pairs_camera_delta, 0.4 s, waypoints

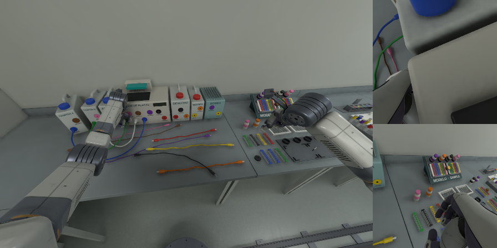R 342 11 551, -22 57 79, 67 -50 55, 13, tips 17 27 106, 17 67 108, 7 44 74, -10 40 66, -21 39 60. L -378 -7 807, 31 44 84, 90 -42 -11, 0, tips 13 -38 105, 18 -61 109, 6 -46 63, -10 -43 55, -22 -42 51. Base. Head 0 43. Camera 581, 0 -73 -68

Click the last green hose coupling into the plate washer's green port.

R: position x=+0 y=-1 z=+3 rotation rx=-0.2 ry=+0.0 rz=+0.0 grip=+1 thumb thumb_x=+0 thumb_y=+0 thumb_z=+0 index index_x=+0 index_y=+0 index_z=+0 middle middle_x=+0 middle_y=+0 middle_z=+0 ring ring_x=+0 ring_y=+0 ring_z=+0 little little_x=-1 little_y=+0 little_z=+0 | L: position x=-2 y=-2 z=+1 rotation rx=+0.6 ry=+1.9 rz=-1.2 grip=+1 thumb thumb_x=+9 thumb_y=-26 thumb_z=-21 index index_x=+8 index_y=+32 index_z=-26 middle middle_x=+0 middle_y=+0 middle_z=+0 ring ring_x=+0 ring_y=+0 ring_z=+0 little little_x=+1 little_y=+1 little_z=+1 | base forward=+0 left=+0 turn_left=+0.0
